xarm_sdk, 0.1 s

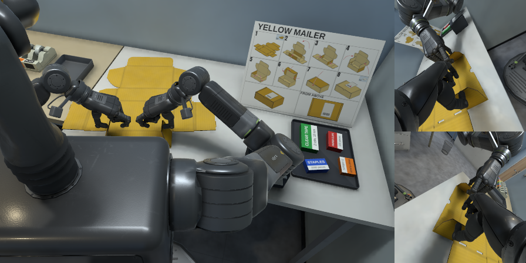R 395 -69 58, 1 7 -100, 0 100 7, 24, tips 16 21 106, 16 76 108, 6 44 75, -10 40 66, -21 39 60. L 395 65 59, 0 -7 -100, 0 100 -7, 23, tips 16 -22 105, 16 -75 108, 6 -44 74, -10 -40 66, -21 -39 60. Base. Camera -157 -172 712, 64 -3 -77, -2 -100 3
right.set_servo_cartesian([395.5, -68.7, 57.8, 175.7, 0.3, 180.0])
right.set_gripper_position(212)
right.move_thumb(16.2, 20.7, 105.6)
right.move_index(16.1, 75.7, 107.8)
right.move_middle(6.1, 43.6, 74.7)
right.move_ring(-10.0, 40.1, 66.5)
right.move_little(-21.0, 39.3, 59.9)
left.set_servo_cartesian([394.9, 65.2, 58.9, -175.8, 0.3, 179.9])
left.set_gripper_position(201)
left.move_thumb(16.1, -21.9, 105.0)
left.move_index(16.5, -75.4, 107.8)
left.move_middle(6.0, -43.7, 74.5)
left.move_ring(-9.9, -40.1, 66.0)
left.move_little(-21.4, -38.9, 59.8)
base.move(0.0, 0.0, 0.0)

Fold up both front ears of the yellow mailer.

right.set_servo_cartesian([397.2, -61.2, 36.6, 175.4, 0.2, 179.9])
right.set_gripper_position(162)
right.move_thumb(16.2, 24.7, 105.6)
right.move_index(17.1, 69.7, 105.8)
right.move_middle(6.1, 43.6, 71.7)
right.move_ring(-10.0, 40.1, 63.5)
right.move_little(-21.0, 39.3, 56.9)
left.set_servo_cartesian([396.6, 59.1, 36.7, -175.5, 0.1, 179.9])
left.set_gripper_position(157)
left.move_thumb(17.1, -24.9, 105.0)
left.move_index(17.4, -68.4, 105.8)
left.move_middle(6.0, -43.7, 71.5)
left.move_ring(-9.9, -40.1, 63.0)
left.move_little(-20.4, -38.9, 56.8)
base.move(0.0, 0.1, 0.0)
